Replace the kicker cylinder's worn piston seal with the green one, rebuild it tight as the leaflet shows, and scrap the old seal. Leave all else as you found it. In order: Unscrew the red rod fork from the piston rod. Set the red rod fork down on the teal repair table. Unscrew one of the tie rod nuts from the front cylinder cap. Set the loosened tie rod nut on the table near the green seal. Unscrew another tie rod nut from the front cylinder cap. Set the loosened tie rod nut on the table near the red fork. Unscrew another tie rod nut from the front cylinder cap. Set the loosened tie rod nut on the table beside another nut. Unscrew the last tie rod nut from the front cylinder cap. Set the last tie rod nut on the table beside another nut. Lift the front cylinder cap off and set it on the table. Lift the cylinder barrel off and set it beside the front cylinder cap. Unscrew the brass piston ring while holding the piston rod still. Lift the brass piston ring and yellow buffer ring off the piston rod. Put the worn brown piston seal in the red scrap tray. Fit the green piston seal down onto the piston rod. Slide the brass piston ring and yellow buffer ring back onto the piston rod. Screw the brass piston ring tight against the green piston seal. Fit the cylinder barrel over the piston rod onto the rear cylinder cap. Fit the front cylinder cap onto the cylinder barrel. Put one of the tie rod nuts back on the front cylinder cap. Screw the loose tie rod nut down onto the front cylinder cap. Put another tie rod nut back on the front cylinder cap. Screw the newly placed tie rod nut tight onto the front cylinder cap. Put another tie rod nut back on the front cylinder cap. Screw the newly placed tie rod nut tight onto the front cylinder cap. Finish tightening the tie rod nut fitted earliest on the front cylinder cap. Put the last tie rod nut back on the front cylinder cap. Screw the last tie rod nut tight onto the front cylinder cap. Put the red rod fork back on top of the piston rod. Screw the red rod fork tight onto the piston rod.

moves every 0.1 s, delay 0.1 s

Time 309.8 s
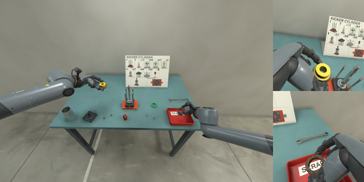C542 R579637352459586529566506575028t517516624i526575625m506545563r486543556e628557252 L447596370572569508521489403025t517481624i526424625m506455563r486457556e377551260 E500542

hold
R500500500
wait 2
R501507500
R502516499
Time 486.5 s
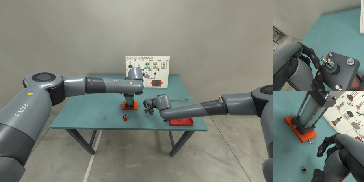C542 R523643358500600500467500594016t517524608i526569609m506543575r487540566e601552296 L480618376500600500587500450005t517470608i525442609m506456575r487460566e430551310 E500542

Li499505500
Lt501499500i500500499
Lt501495498i500503497m500500499r500500499
Lt501489496i499508494m500500497r500500497
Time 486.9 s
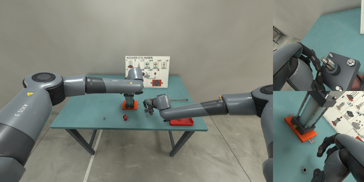C542 R523643358500600500467500594016t517524608i526569609m506543575r487540566e601552296 L480618376500600500587500450005t517471608i525445609m506456575r487460566e430551310 E500542

Lt502486494i499512492
Lt501490496i499510494m500500497r500500497
Lt501489496i499512494m500500497r500500497
Lm500500497
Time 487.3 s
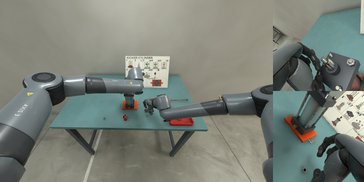C542 R523643358500600500467500594016t517524608i526569609m506543575r487540566e601552296 L480618376500600500587500450002t517469607i525445608m506456571r487460563e430551310 E500542

Lt502488495i499513492m500500497r500500497
Lt502486494i499514491m500500497
L500501499500506500500t503484492i499516489m500500497r500499497
L500501500500516500500m500500497
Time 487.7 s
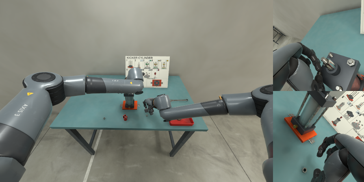C542 R523643358500600500467500594016t517524608i526569609m506543575r487540566e601552296 L480618376500600500586500449002t517469607i525445609m506456567r487460560e429551310 E500542

L500501500500524500500m500500497r500499498
L500501500500527500500r500499498
L501501500500527500500e479493492
L501501500499527500500
